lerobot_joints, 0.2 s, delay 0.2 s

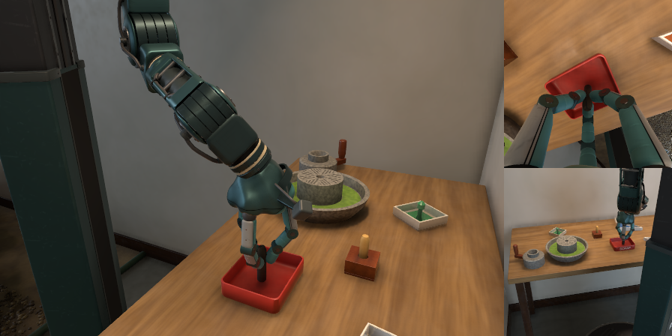R joints 71 4 75 40 -66 101, 253 -294 59, 0 0 -100, -100 8 0, 8, tips 0 -13 152, 10 6 151, -10 6 151. Torso joints 799. Base. Camera 161 -771 399, 15 92 -37, 99 -17 -1
{"j1.pos": 70.6, "j2.pos": 3.7, "j3.pos": 74.9, "j4.pos": 40.3, "j5.pos": -65.8, "j6.pos": 101.3, "grip.pos": 5, "thumb_x.pos": 0.0, "thumb_y.pos": -12.8, "thumb_z.pos": 151.8, "index_x.pos": 10.1, "index_y.pos": 5.8, "index_z.pos": 151.2, "middle_x.pos": -10.3, "middle_y.pos": 6.0, "middle_z.pos": 151.4, "t1.pos": 799.5, "forward.pos": 0.0, "left.pos": 0.0, "turn_left.pos": 0.0}

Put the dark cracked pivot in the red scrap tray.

{"j1.pos": 70.5, "j2.pos": 4.3, "j3.pos": 72.0, "j4.pos": 41.0, "j5.pos": -64.1, "j6.pos": 99.6, "grip.pos": 4, "thumb_x.pos": 0.0, "thumb_y.pos": -14.1, "thumb_z.pos": 151.9, "index_x.pos": 11.1, "index_y.pos": 5.8, "index_z.pos": 151.2, "middle_x.pos": -11.4, "middle_y.pos": 6.0, "middle_z.pos": 151.4, "t1.pos": 799.4, "forward.pos": 0.0, "left.pos": 0.0, "turn_left.pos": 0.0}
